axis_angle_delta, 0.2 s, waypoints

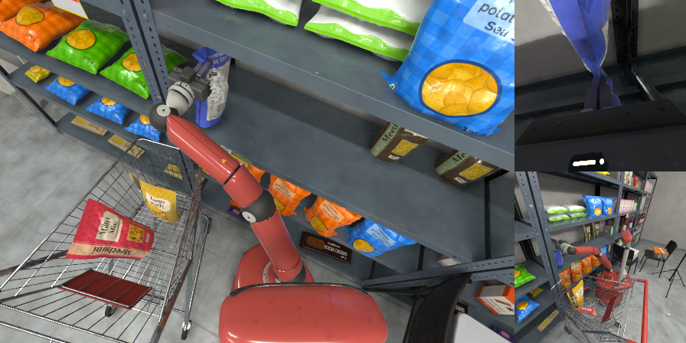R 672 128 1097, 71 -70 10, 70 71 0, 2. Camera 43 245 1594, 42 -24 -87, -33 -94 10

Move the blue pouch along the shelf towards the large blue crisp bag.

position: -1.9 1.5 -0.7; rotation: 0.61 -0.25 0.75 0.1; gripper: 0.2
